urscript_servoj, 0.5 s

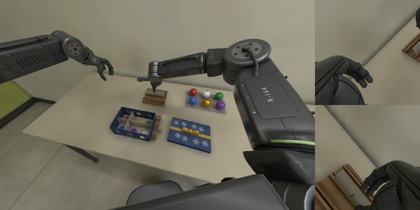R joints 106 21 -120 86 67 -59 88, 631 -87 107, 1 0 -100, 98 -19 1, 23, tips 13 22 104, 20 57 105, 5 57 105, -8 34 55, -18 33 50. L joints 111 38 -108 82 96 -52 17, 638 151 222, 0 -1 -100, -89 46 0, 38, tips 13 -14 104, 20 -64 105, 5 -64 105, -8 -34 56, -18 -33 50. Torso joints 619. Base. Camera 132 -14 526, 65 -12 -75, -18 -98 0
servoj([1.8482, 0.3658, -2.0949, 1.4975, 1.1647, -1.0353, 1.5294]) # right
rq_move(183) # right
set_thumb([0.013, 0.022, 0.104]) # right
set_index([0.020, 0.057, 0.105]) # right
set_middle([0.005, 0.057, 0.105]) # right
set_ring([-0.008, 0.034, 0.055]) # right
set_little([-0.018, 0.033, 0.050]) # right
servoj([1.9347, 0.6646, -1.8825, 1.4302, 1.6832, -0.9017, 0.3022]) # left
rq_move(135) # left
set_thumb([0.013, -0.014, 0.104]) # left
set_index([0.020, -0.064, 0.105]) # left
set_middle([0.005, -0.064, 0.105]) # left
set_ring([-0.008, -0.034, 0.056]) # left
set_little([-0.018, -0.033, 0.050]) # left
set_torso([0.619])
set_base([0.000, 0.000, 0.0000])

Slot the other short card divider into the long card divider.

servoj([1.7846, 0.3189, -2.1159, 1.3277, 1.1931, -1.0844, 1.6105]) # right
rq_move(184) # right
set_thumb([0.013, 0.022, 0.105]) # right
servoj([1.9335, 0.6653, -1.8832, 1.4315, 1.6822, -0.9000, 0.3030]) # left
rq_move(134) # left
set_little([-0.017, -0.033, 0.050]) # left
set_torso([0.620])
set_base([0.000, 0.000, -0.0001])
